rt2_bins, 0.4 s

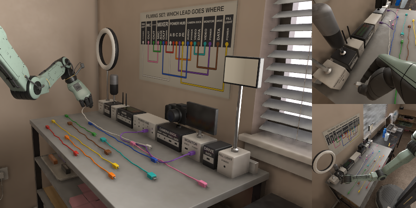R 556 517 869, 36 47 -80, 28 -88 -39, 0, tips 20 43 149, 21 70 150, 8 54 76, -14 51 67. Base. Camera 209 -1006 1217, 44 87 -22, 89 -45 3

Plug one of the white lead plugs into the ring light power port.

0 143 140 116 140 133 81 255 128 127 128 128 128 128 128 128 128 128 128 128 128 128 128
